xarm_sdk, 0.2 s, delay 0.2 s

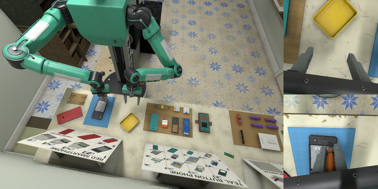R 455 33 883, -1 0 -100, -19 98 0, 15. L 491 237 919, 34 -1 -94, -2 -100 0, 71. Base. Camera 877 368 1751, -48 -8 -88, -14 99 -2
right.set_servo_cartesian([454.8, 33.2, 882.6, -180.0, -0.6, -169.3])
right.set_gripper_position(113)
left.set_servo_cartesian([490.5, 236.6, 918.8, 179.7, -20.2, -1.2])
left.set_gripper_position(551)
base.move(0.0, 0.0, 0.0)

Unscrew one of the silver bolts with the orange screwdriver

right.set_servo_cartesian([455.6, 30.5, 866.9, -180.4, -0.2, -115.7])
right.set_gripper_position(0)
left.set_servo_cartesian([491.6, 236.8, 918.1, 179.7, -20.1, -1.2])
